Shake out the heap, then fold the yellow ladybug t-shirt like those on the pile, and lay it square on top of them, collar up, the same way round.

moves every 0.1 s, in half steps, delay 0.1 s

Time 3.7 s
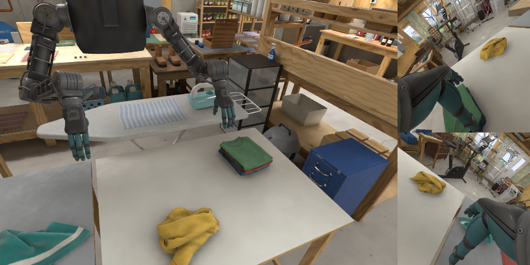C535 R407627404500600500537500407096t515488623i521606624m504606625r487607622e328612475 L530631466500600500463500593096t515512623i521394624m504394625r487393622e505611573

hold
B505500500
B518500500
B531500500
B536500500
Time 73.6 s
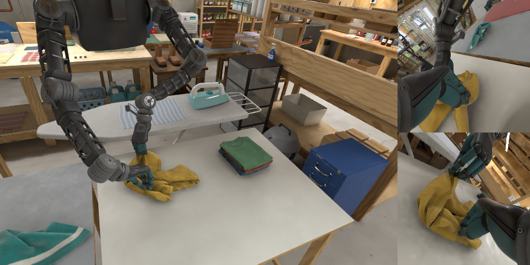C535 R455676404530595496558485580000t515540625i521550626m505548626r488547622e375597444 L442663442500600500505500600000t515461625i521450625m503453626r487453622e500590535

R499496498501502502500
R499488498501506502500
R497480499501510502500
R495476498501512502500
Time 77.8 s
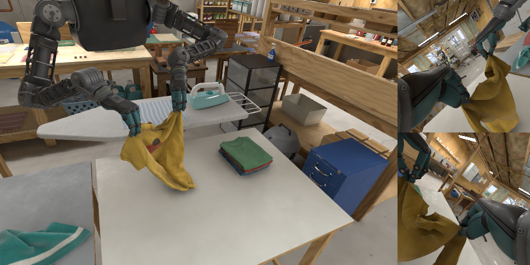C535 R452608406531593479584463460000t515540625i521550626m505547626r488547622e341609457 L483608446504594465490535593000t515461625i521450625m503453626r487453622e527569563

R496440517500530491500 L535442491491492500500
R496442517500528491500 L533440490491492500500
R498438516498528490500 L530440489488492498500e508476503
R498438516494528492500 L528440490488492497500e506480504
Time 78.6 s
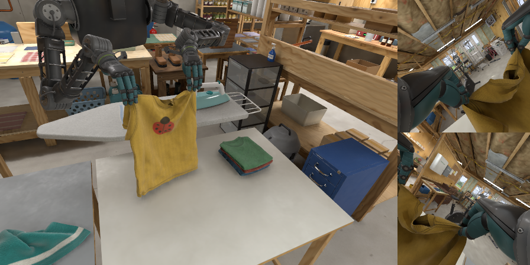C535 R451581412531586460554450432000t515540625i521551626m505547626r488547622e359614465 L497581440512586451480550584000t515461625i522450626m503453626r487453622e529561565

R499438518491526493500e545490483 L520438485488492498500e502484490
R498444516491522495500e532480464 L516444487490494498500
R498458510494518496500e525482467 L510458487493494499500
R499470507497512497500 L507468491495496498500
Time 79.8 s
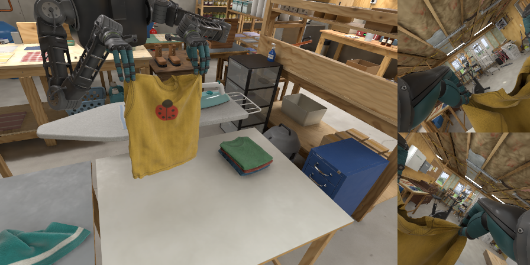C535 R450567416526582449537443427000t515540625i521551626m505547626r488547622e368610459 L501567437517582445476558578000t515461625i522450626m503453626r487453622e530557563

hold
hold
hold
hold
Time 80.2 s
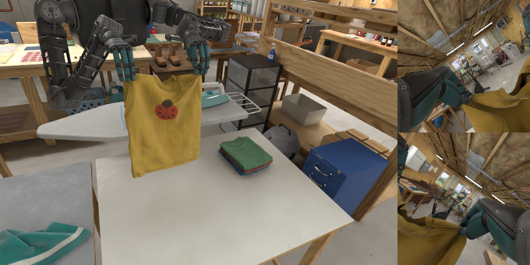C535 R450567416526582449537443427000t515540625i521551626m505547626r488547622e368610459 L501567437517582445476558578000t515461625i522450626m503453626r487453622e530557563

hold
hold
hold
hold
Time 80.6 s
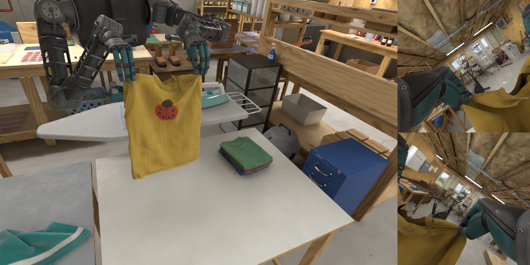C535 R450567416526582449537443427000t515540625i521551626m505547626r488547622e368610459 L501567437517582445476558578000t515461625i522450626m503453626r487453622e530557563

hold
hold
hold
hold
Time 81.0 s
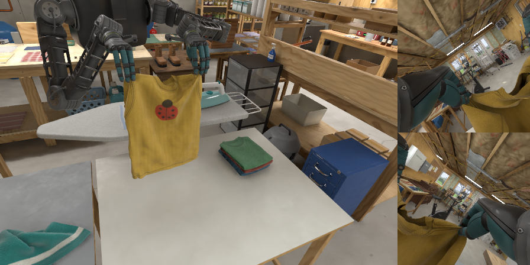C535 R450567416526582449537443427000t515540625i521551626m505547626r488547622e368610459 L501567437517582445476558578000t515461625i522450626m503453626r487453622e530557563

hold
hold
hold
hold
hold
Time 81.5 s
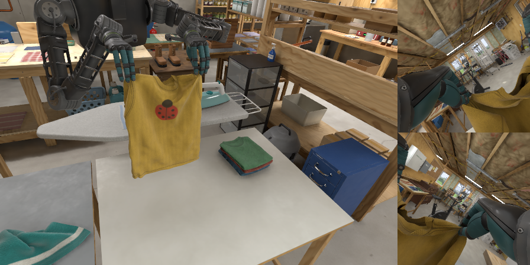C535 R450567416526582449537443427000t515540625i521551626m505547626r488547622e368610459 L501567437517582445476558578000t515461625i522450626m503453626r487453622e530557563

hold
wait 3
R504500500 L503500501 B500500499
R508500503 L507500506500498500500 B500500496
R514500507500498500500 L512500512500496500500 B500500492
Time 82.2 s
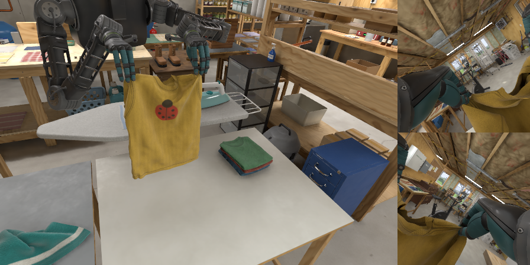C535 R450567416526582449537443427000t515540625i521551626m505547626r488547622e369610460 L501567437517582445476558578000t515461625i522450626m503453626r487453622e530557563

R519500509500496500500 L516500517500496500500 B500500489
R526500509500494500500 L522500521500494500500 B500500486
R529500511500492500500 L526500524500492500500 B500500483
R532498514500492500500 L527500527500492500500 B500500480
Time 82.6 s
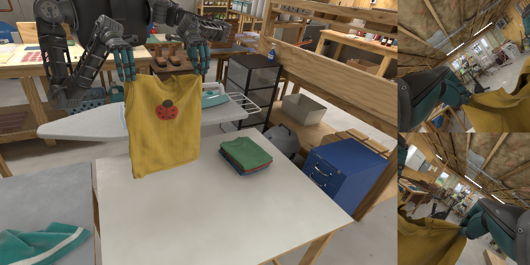C535 R450567416526582449537443427000t515540625i521551626m505547626r488547622e368610461 L502567437517582445476558578000t515461625i522450626m503453626r487453622e531557562

R535498515500492500500 L529500531500492500500 B500500479
R539498516500492500500 L533500531500492500500 B500500478
R540500517500490500500 L533500531500492500500 B500500477
R540500517500490500500 L532500534502490499500 B500500476
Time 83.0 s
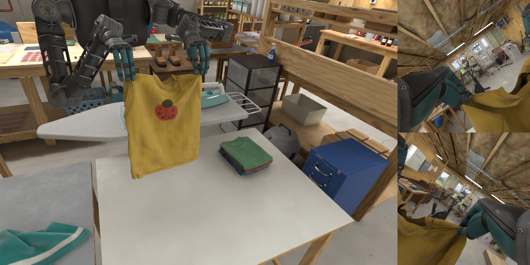C535 R450567415526582449537443427000t515540625i521551626m505547626r488547622e367609463 L501567436517582445476558578000t515461625i522450626m503453626r487453622e534557561

R538500516500492500500 L532500534502490499500e507484536 B500500477
R538500516500492500500 L531500530500492500500 B500500478
R535500515499492498500 L530500529500492500500 B500500480
R532500512499492498500 L525500526500492500500 B500500482
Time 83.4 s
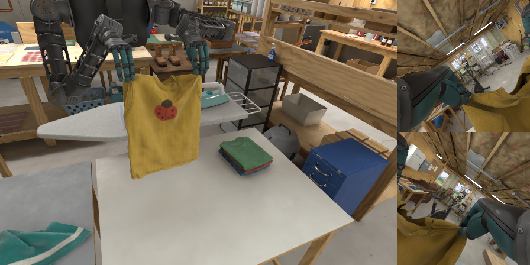C535 R450567415526582449537443427000t515540625i521551626m505547626r488547622e366608465 L501567436517582445476557578000t515461625i522450626m503453626r487453622e536554559

R527500512500494500500 L523500523500494500500 B500500484
R524498509500494500500e509494496 L519500518500496500500 B500500487
R516500506e505494496 L514498512500496500500 B500500490
R510502502 L508498508 B500500493
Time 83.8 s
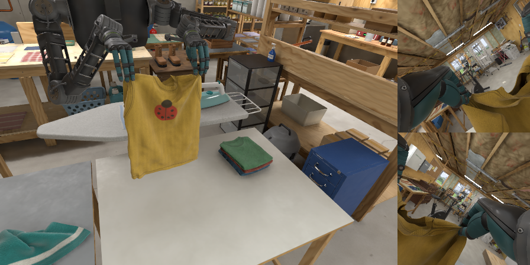C535 R450567415526582449537443427000t515540625i521551626m505547626r488547622e365607466 L501567436516582445477557579000t515461625i522450626m503453626r487453622e537553559

R505500502 L504500505
hold
hold
hold
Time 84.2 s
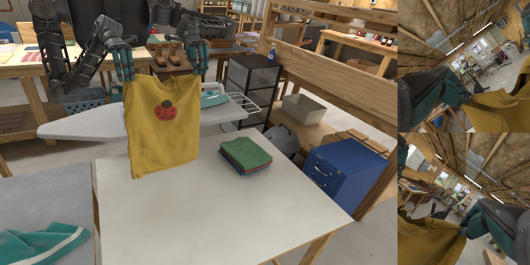C535 R450567415526582449537443427000t515540625i521551626m505547626r488547622e365607466 L501567436516582445477557578000t515461625i522450626m503453626r487453622e537553559

R500500500e491494484 L500500500
Re472478455
Re457460431
Re452450425
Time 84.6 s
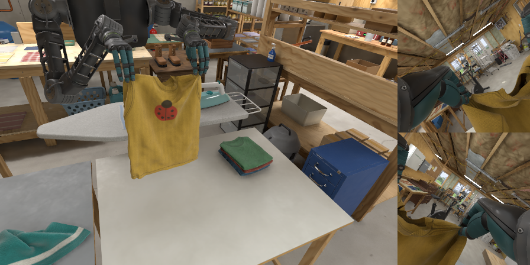C535 R450567415526582449537442427000t515540625i521551626m505547626r488547622e360603459 L501567436516582445477557578000t515461625i522450626m503453626r487453622e537553559

R500502500e456444428
Re458440433
Re462434438
R499500498e465432443
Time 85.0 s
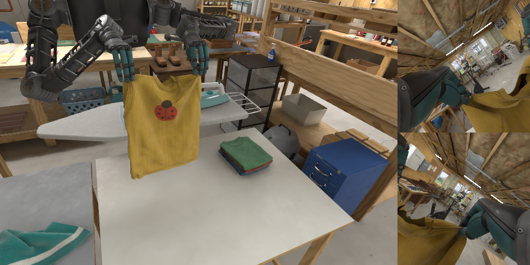C535 R450567415526582448536442427000t515540625i521551626m505547626r488547622e352590444 L501567436516582445477557578000t515461625i522450626m503453626r487453622e537553559

Re469428448
Re473426453
R500500500e479440466
Re488468483
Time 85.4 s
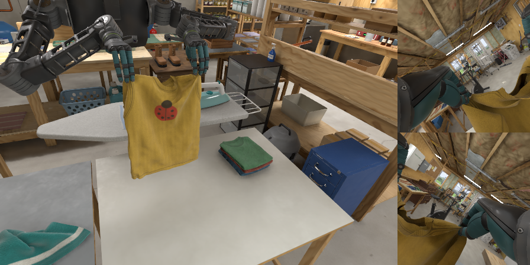C535 R450567415526582448536442427000t515540625i521551626m505547626r488547622e347579437 L501567436516582445477557578000t515461625i522450626m503453626r487453622e537553559

hold
hold
R500500500
hold
R498502501
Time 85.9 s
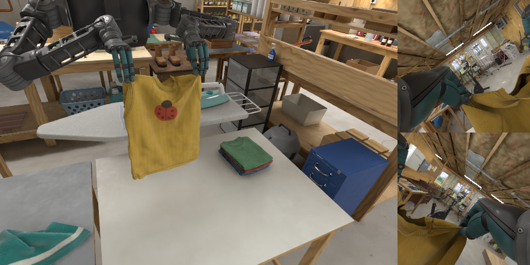C535 R450567415526582449536443427000t515540625i521551626m505547626r488547622e346575435 L501567436516582445477557579000t515461625i522450626m503453626r487453622e537553559

R496504500501500502500 L503504503
R494508501503500503500 L504508505503500501500
R492512501505500502500 L508514508505500502500
R490516502505500502500 L510516509505500502500
